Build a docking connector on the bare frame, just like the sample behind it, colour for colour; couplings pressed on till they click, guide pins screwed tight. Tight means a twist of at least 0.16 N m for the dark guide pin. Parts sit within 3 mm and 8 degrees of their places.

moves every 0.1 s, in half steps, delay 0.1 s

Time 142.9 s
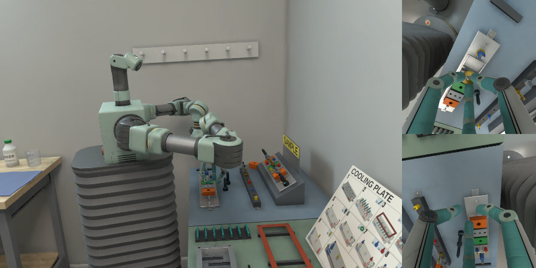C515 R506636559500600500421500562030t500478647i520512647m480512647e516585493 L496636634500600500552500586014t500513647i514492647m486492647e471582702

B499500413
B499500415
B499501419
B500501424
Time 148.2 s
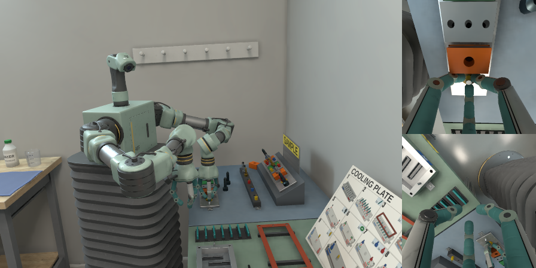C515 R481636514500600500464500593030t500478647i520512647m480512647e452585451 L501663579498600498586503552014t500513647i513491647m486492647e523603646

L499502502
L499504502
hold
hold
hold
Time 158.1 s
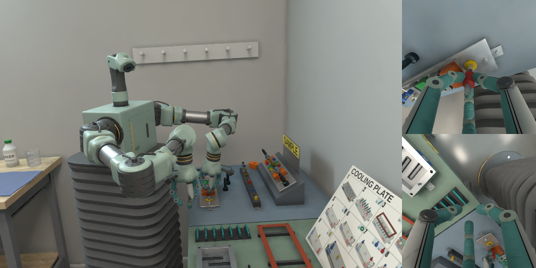C515 R481636514500600500464500593030t500478647i520512647m480512647e452585451 L501654578484597516500516401015t500515645i514492646m487492645e527590637

hold
hold
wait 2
L501498503
L502500505
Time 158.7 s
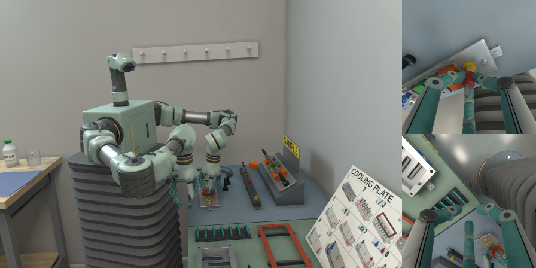C515 R481636514500600500464500593030t500478647i520512647m480512647e452585451 L501655578484598515499515401015t500515645i514492646m487492645e527591637

hold
hold
hold
hold
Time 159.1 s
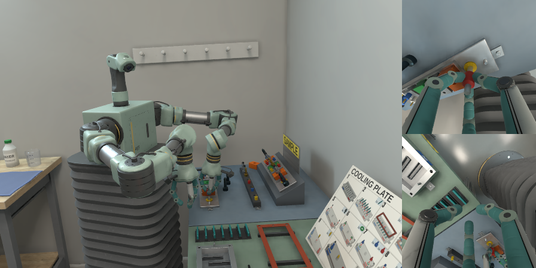C515 R481636514500600500464500593030t500478647i520512647m480512647e452585451 L501656579484598515499515401015t500515645i514492646m487492645e527591637

L497498501500500496500
L496500500501500487500
L494504499501500482500i466524468
L496508500
L496510500500500491500
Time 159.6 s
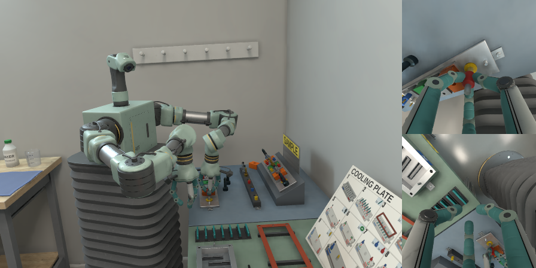C515 R481636514500600500464500593030t500478647i520512647m480512647e452585451 L501656578490598516500516401015t500515646i514492646m487492645e527590636

L499512502
L497512501
L499514502
L499514502
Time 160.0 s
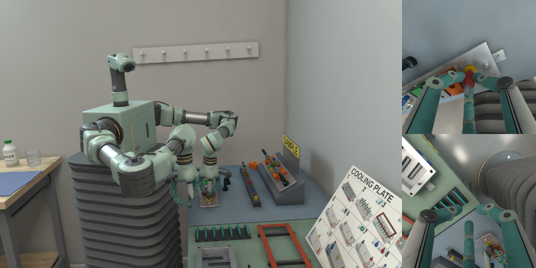C515 R481636514500600500464500593030t500478647i520512647m480512647e452585451 L501658578492598516500516401015t500515646i514492646m487492645e527591635

L499514502m532518474
L500514500
L500516500
L500518500
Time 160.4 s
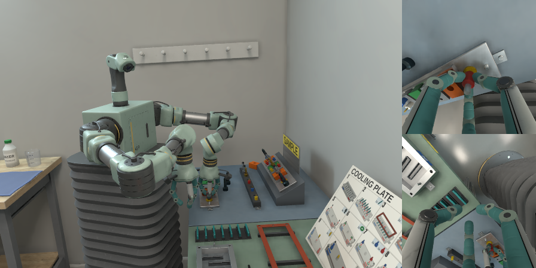C515 R481636514500600500464500593030t500478647i520512647m480512647e452585451 L501660578492598516500516401015t500515645i514492646m488492645e527592635

L500518500
L500522500t501472482m531519475
L502524501
L501526503i464521469m532520472
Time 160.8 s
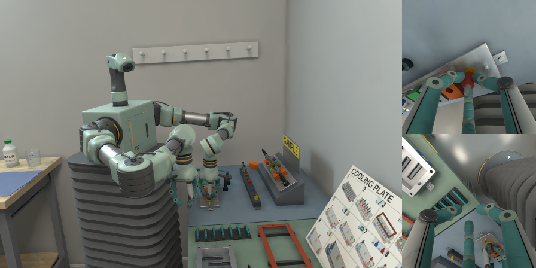C515 R480636514500600500464500593030t500478647i520512647m480512647e452585451 L500661578492598516500516401014t500515645i514492646m488492645e527593635

L502524501
L501524503
hold
L501498503
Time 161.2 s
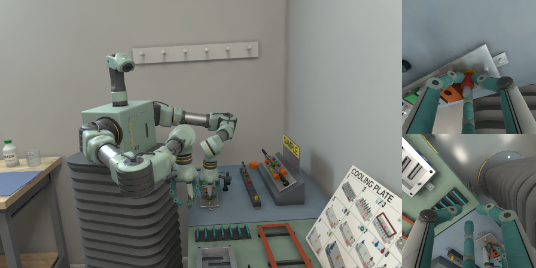C515 R480636514500600500464500593030t500478647i520512647m480512647e452585451 L500662578492598516500516401014t500513644i513490646m487490644e527594635

hold
hold
hold
hold
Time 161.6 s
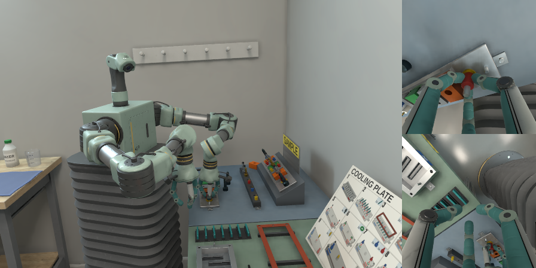C515 R481636514500600500464500593030t500478647i520512647m480512647e452585451 L500662578492598516500516401014t500513644i513491646m487491645e527594635

hold
L501498503
L501496503
L501494503
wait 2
Lt500479488i472517479m526516481
